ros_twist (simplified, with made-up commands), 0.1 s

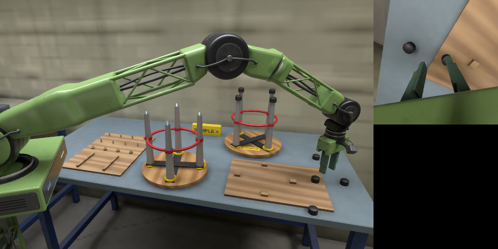R 1135 -100 52, 0 0 -100, -97 -24 0, 44. Base. Camera 430 -783 584, 22 90 -37, 97 -24 -2

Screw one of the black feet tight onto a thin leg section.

twist: {linear: {x: 0.000, y: 0.000, z: 0.000}, angular: {x: 0.00, y: 0.00, z: 0.00}}
gripper: {position: 0.044}
cmd_vel: {linear: {x: 0.204, y: -0.066}, angular: {z: -0.01}}
